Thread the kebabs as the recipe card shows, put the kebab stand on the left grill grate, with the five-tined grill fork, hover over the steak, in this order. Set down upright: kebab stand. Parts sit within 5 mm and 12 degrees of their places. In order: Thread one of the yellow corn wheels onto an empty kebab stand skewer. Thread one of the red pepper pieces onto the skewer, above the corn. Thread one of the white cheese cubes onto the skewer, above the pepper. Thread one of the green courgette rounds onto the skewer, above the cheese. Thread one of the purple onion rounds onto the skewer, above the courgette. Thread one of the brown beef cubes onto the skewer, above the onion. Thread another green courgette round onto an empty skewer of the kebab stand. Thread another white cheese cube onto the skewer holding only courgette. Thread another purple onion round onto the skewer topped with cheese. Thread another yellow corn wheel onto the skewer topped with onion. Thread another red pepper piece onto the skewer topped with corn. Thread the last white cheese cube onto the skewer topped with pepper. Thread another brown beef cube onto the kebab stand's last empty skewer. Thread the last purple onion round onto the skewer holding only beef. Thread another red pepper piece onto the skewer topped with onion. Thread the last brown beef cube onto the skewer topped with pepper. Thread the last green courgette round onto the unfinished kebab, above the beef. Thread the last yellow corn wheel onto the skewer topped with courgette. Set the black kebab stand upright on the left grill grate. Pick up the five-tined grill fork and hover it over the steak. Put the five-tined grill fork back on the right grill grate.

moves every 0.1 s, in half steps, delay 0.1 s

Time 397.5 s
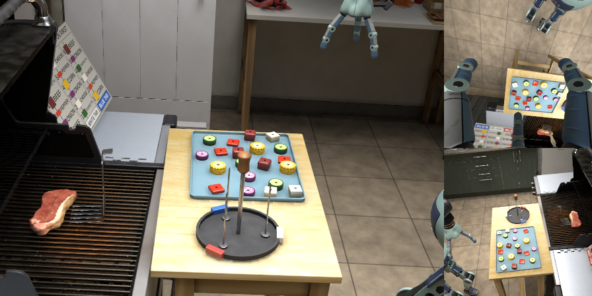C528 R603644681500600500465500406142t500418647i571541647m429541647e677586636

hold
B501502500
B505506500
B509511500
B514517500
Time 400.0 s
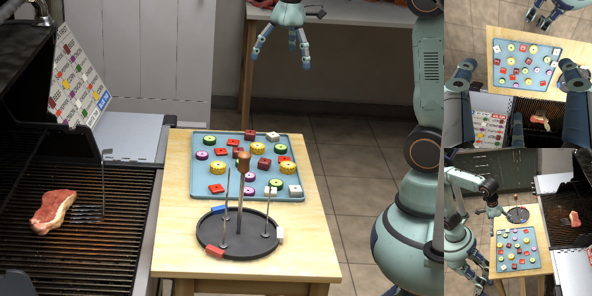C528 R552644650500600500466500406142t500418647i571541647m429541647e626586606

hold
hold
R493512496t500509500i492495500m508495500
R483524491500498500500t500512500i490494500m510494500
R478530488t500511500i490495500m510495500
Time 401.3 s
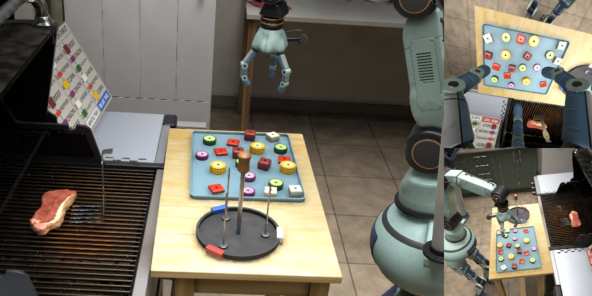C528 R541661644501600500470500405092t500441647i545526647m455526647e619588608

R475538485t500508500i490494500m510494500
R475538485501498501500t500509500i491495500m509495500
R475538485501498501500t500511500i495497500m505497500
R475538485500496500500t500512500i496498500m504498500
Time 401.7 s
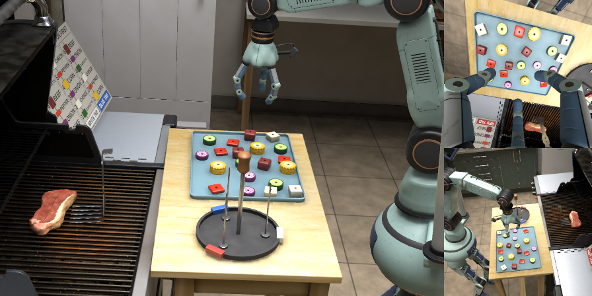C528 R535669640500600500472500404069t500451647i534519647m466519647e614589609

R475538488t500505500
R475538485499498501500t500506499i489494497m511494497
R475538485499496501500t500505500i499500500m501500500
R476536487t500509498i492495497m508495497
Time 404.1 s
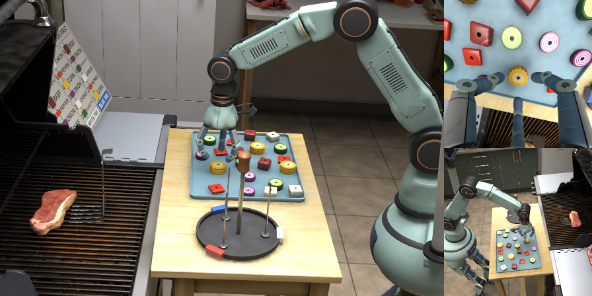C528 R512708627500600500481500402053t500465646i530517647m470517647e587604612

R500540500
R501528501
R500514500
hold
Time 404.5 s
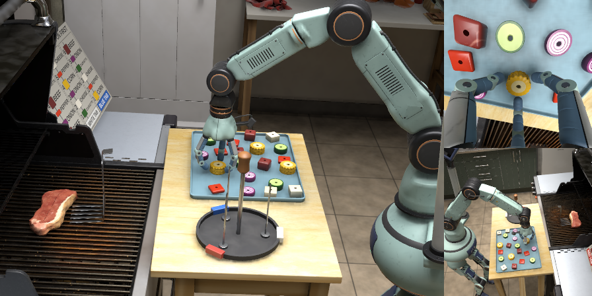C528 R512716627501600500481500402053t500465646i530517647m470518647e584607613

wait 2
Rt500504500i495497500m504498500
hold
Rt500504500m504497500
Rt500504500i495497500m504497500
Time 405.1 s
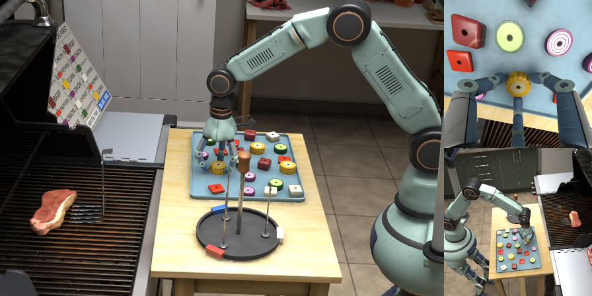C528 R512716627500600500481500402048t500468646i527516647m472516647e583607613

Rt500504500i495497500m504497500
Rt500504500i495497500m504498500
Rt500501500i498499499m501500500
Rt500503499i494497497m505497498
Rt500507497i490494495m509495496
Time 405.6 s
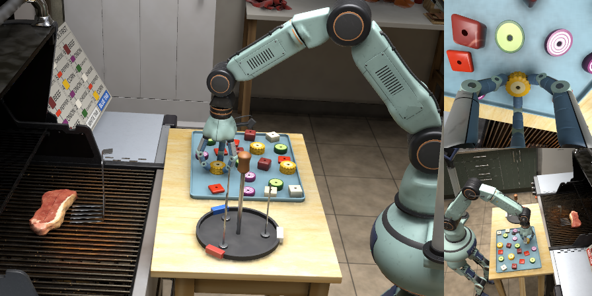C528 R512716627500600500481500402040t500471647i523514648m475514647e583607613

Rt500508497i489494495m510494496
R500492500i490494496m510495496
R500478500
R500458497
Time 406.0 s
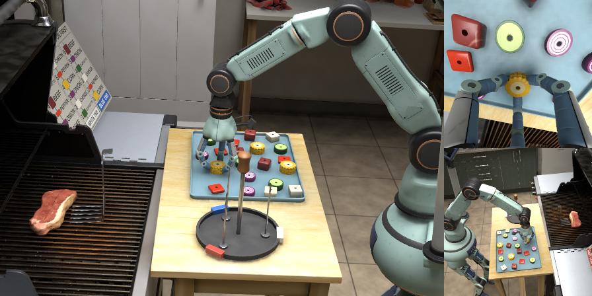C528 R512715627500600500481500402038t500472646i522513646m476513646e584607613

R500434494500498500500
R502420479500492500500
R504420455500486500500
R505428432499478499500
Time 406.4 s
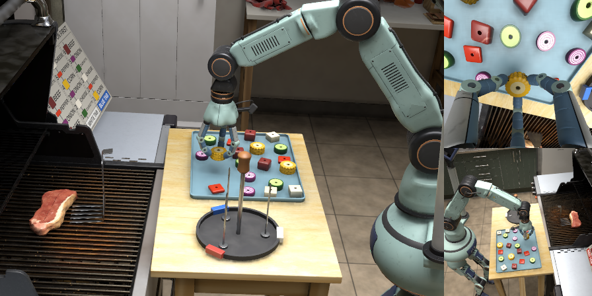C528 R512702625500600500484500401038t500472646i522513646m476513646e589602611

R506438420497474500500
R507446414497472500500
R508446413497472497500
R507446414497472497500
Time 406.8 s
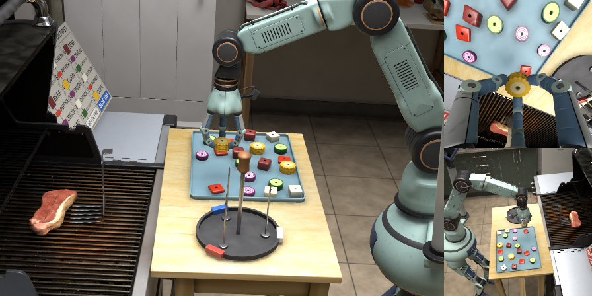C528 R513688608500600499502499400038t500472646i522513646m476513646e596597604

R505446412496472498500
R507448411497472500500
R507446411497472500500
R508448415496474498500
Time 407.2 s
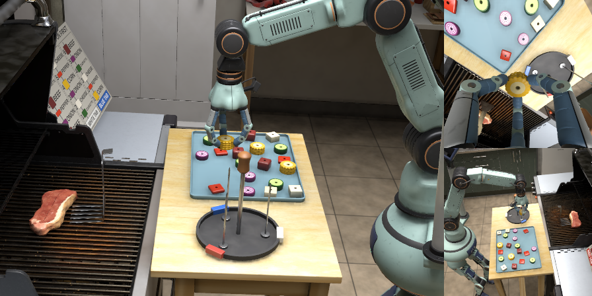C528 R515676589501600498524498403038t500472646i522513646m476513646e599595599

R506452422496474498500
R505462435497478500500
R503474456497486500500
R501486477497494500500
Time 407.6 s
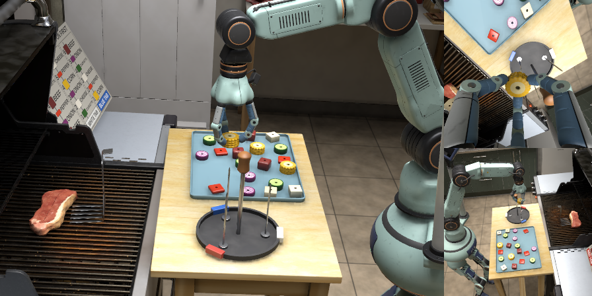C528 R517665571502600497542496409038t500472646i522513646m476513646e600595594

R500494492
Ri491493497m510496497
R500500500500500500500
hold
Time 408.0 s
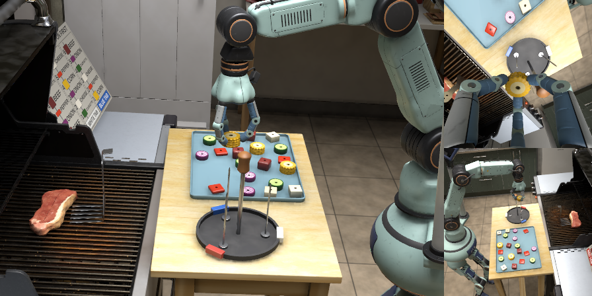C528 R517663568502600496544495410038t500472646i523513646m476513646e600595593

hold
R501514501
R503530503
R503550503
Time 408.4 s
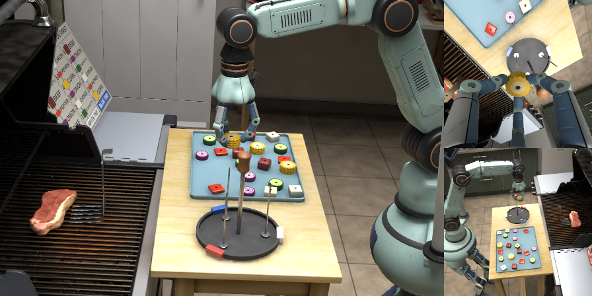C528 R517664568502600496544495410038t500472646i523513647m477514646e600595593

R501562504i489494496m508495497
R501558501t500504499i492496497m505496498
R500548500t500505499i491496497m506496498
R500542500t500506498i490495496m507496497
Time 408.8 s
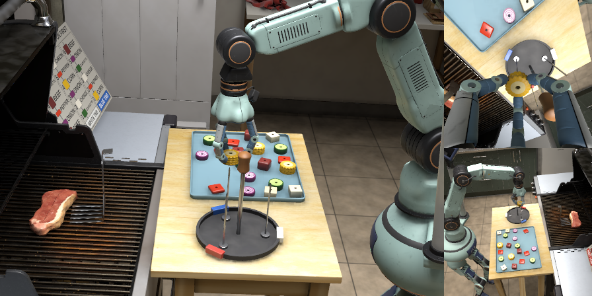C528 R518677569502600496544495410038t500472646i523513647m477513646e598595593

R500544500t500505498i493496497m506497498
R500556500
R500568500
R501572501t500506498i492495497
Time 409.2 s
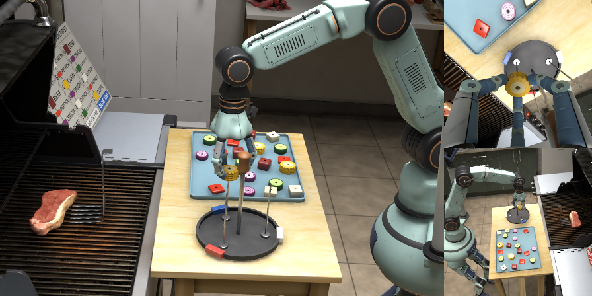C528 R518687569502600496544495410039t500471646i523513647m476513646e596597593

R501570501t500507498i491495496m508496497
R500554500i490494496m509495497
R500536500
R500516500
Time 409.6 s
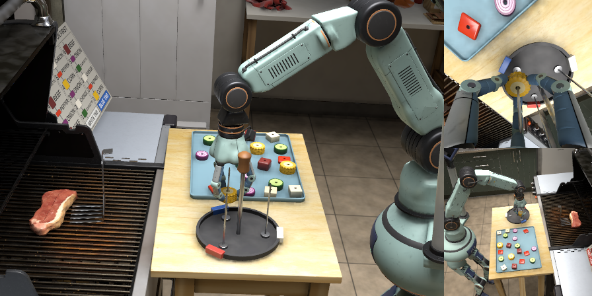C528 R518702569502600496544495410038t500472646i523513647m476513646e591600592

hold
hold
Rt500506498i493496497m507497497
Rt500502499i498499499m502499499
Rt500499500i501501500m499501500
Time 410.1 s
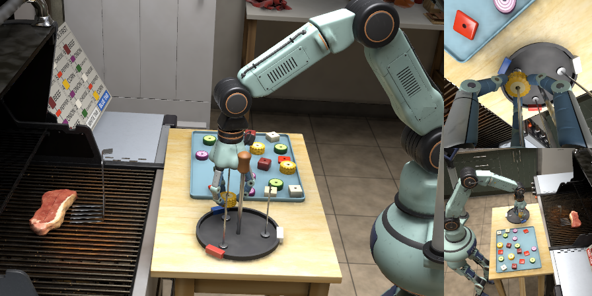C528 R518704569502600496544495410039t500472646i523513647m476513646e590601592

Rt500497500i503501500m497501500
Rt500495500i504502500m496502500
hold
Rt500498500i504503500m497502500
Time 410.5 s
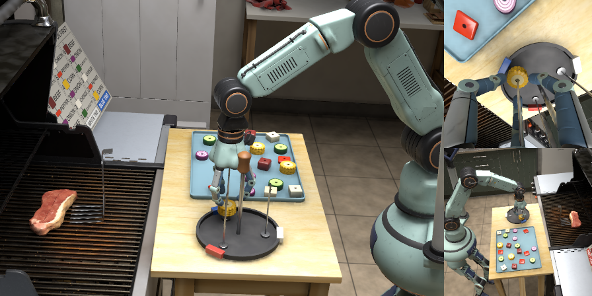C528 R518704569502600496544495410046t500468646i526515647m473515646e590601592

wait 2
Rm499501500
hold
Rt500499500
hold
R500498500
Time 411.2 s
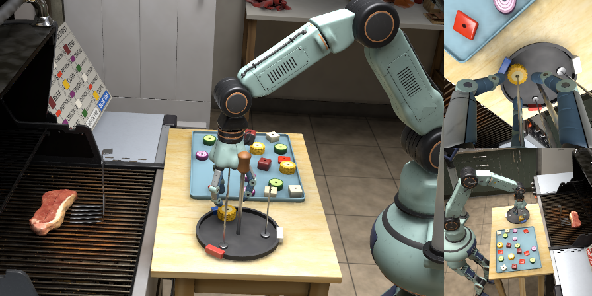C528 R518704569502600496544495410052t500466646i529517647m470517646e590601592

R500486500
R500468500
R500440500
R500418500
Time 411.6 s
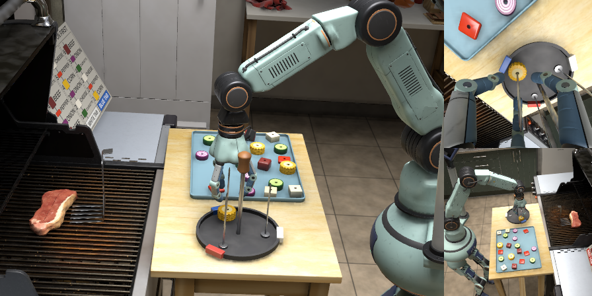C528 R518699569502600496544495410052t500466646i529517647m470517646e592600592

R501408501
R500410506500504500500
R497434514501512499500
R494464525501518499500
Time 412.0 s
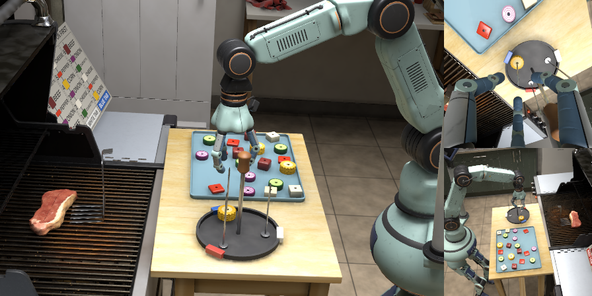C528 R518680570501600496542496409052t500466646i530517647m470517646e598596593

R493492537501526499500
R493512542501534499500
R493524542501536499500
R492528541503536500500
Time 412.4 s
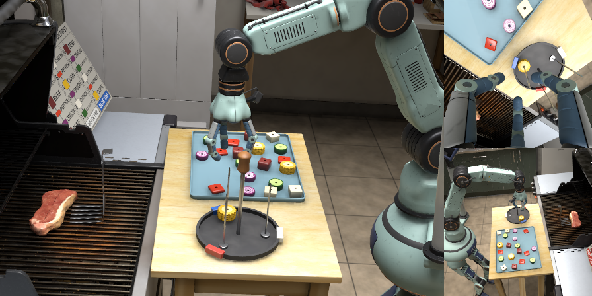C528 R516679578501600497521496402052t500466646i530517647m470517646e598595596

R492532538503536500500
R493534537503536500500
R493536537503538500500
R492538535503538500500
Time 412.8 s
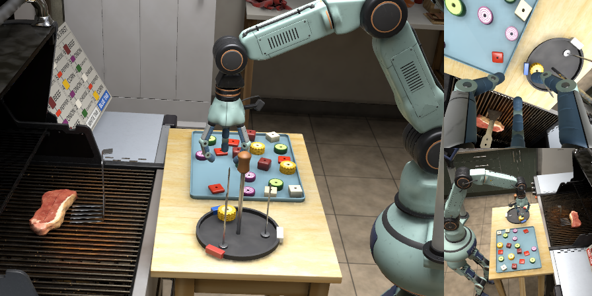C528 R514686587501600498493498400052t500466646i530517647m470517646e596597598

R492538535503536500500
R493540534500536500500
R493540534501536501500
R493540534503536500500
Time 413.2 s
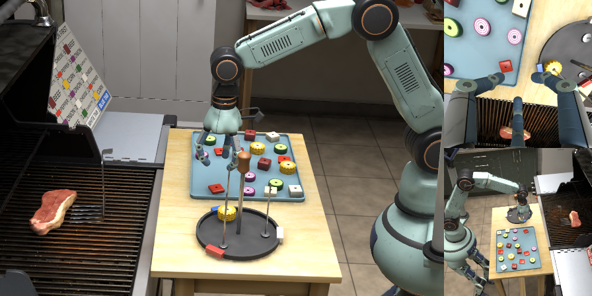C528 R513695594501600498465499406052t500466646i529517647m470517646e593599600

R493538534503536500500
R494534528501532501500
R495526521501524501500
R497516514501514501500
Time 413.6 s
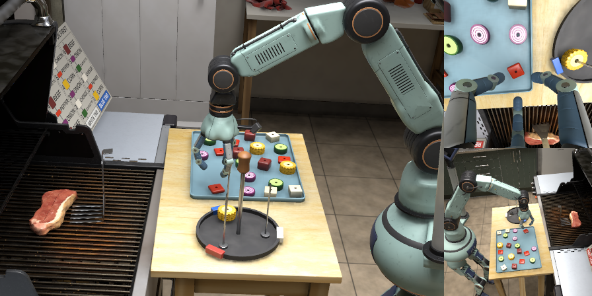C528 R511703601500600500443500418052t500466646i529517647m470517646e589601602

R498506507500506500500
R499502501500502500500
R500500500
hold
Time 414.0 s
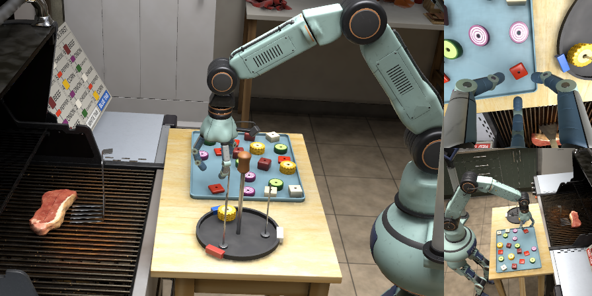C528 R511704602500600500439500421052t500466646i529517647m470517646e588602603

hold
hold
R500514500t500501500i497498499m503499499
R500530500t500505499i492495498m507496498
R503548500t500501500i497498499m502499500
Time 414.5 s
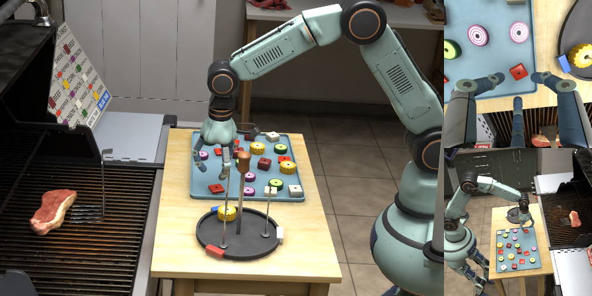C528 R511706602500600500439500421050t500466646i528516646m471516646e588602603

R503556500t500504499i494497498m505497499
R500548500t500499501i504502501m497502501
R500534500t500499501
R501518501
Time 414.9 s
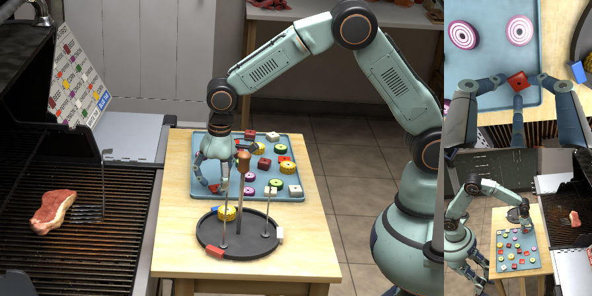C528 R511717602500600500439500421044t500469646i525514645m474515646e583606603

hold
hold
Rt500499500
Rt500505500i497498500m503498500
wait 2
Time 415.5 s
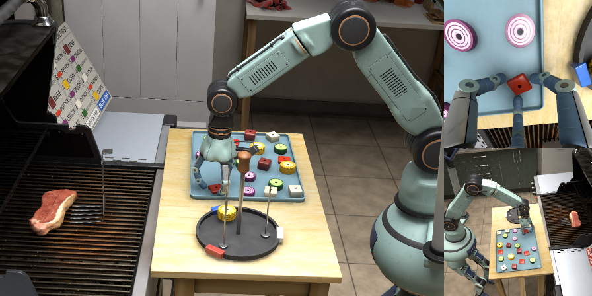C528 R511718602500600500439500421046t500470646i527515646m473516646e583606603

Rt500505500i497498500m503498500
Rt500499500i497498500m499500500
R499502499t500501500i500501500m500500501
Rt500504499i496498499m504497499
Rt500508497i493496497m509495497
R500500500t500508497i491495496m510495496
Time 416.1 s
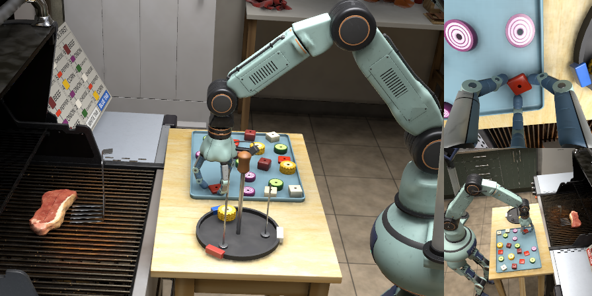C528 R511718602500600500439500421041t500472647i524514646m474515647e583606603

R500488500t500508497m511494496
R499470499500498500500i492495497
R500446497500496500500m509494497
R502426493500494500500
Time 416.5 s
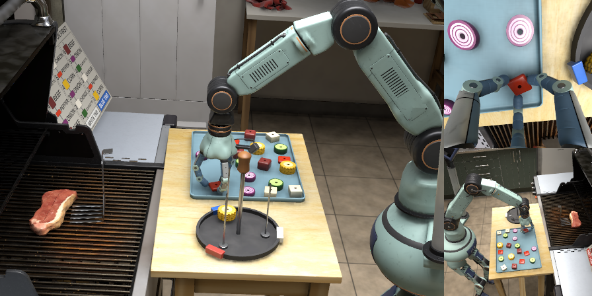C528 R511715602500600500440500420038t500474646i523513645m476514646e584605603

R505420482499484499500
R505426470499472499500
R505438465499466499500
R505450465499466499500
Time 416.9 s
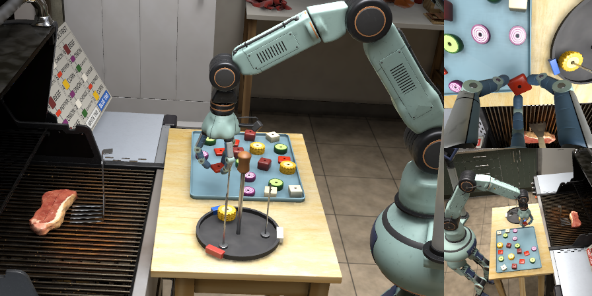C528 R512699598500600500450500413038t500474646i523513646m476514646e591600601

R507458463499466499500
R507460463497464500500
R505460462497464500500
R507460463499464499500
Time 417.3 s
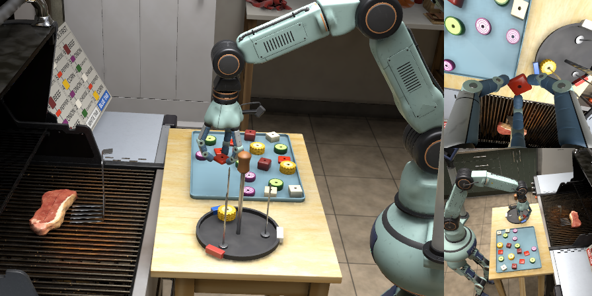C528 R513688590501600499475499403038t500474646i523513646m476514646e595597599

R505460465499466499500
R505460465497466500500
R507460463497466500500
R507460463499464501500
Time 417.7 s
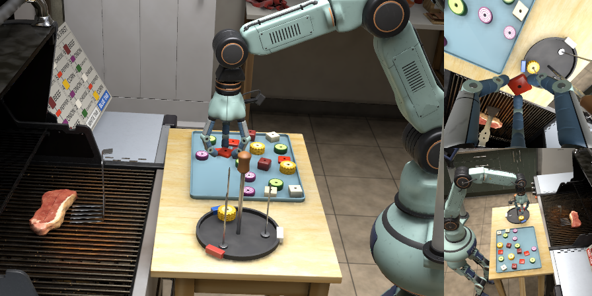C528 R515679582501600498502498400038t500474646i523513646m476514646e597596597

R505460462499464501500
R507460463497466500500
R507462466497468500500
R505468470497472500500
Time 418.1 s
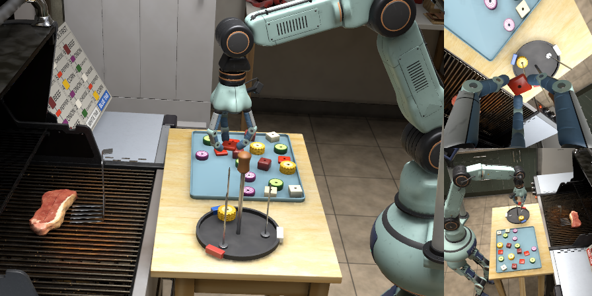C528 R516670574501600497529497404038t500474646i523513646m476514646e599595595

R503476477499478499500
R502486484500486500500
R499492493
hold
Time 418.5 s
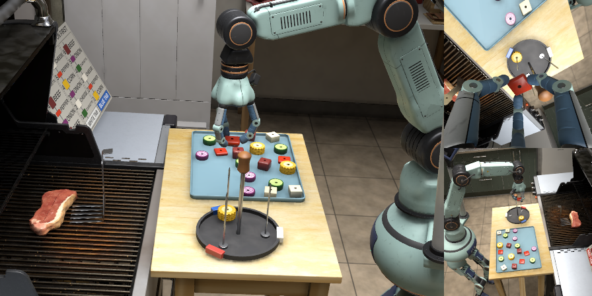C528 R517665569502600496545496411038t500474646i523513646m476514646e600595593

hold
hold
hold
R500514500
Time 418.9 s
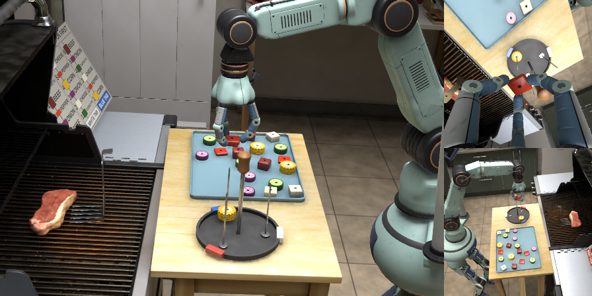C528 R517664569502600496545496411038t500474646i523513646m476514646e600595593

R500530500
R499550501
R498564504
R500560503
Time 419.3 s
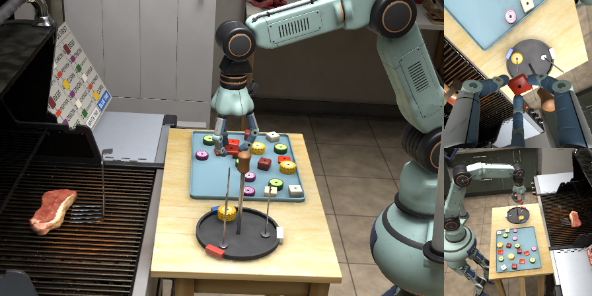C528 R517673569502600496545496411038t500474646i523513646m476514646e599595593

R500550500t500507498i491496498
R500542500
R500540500
R500550500t500506498i493497497m508495497
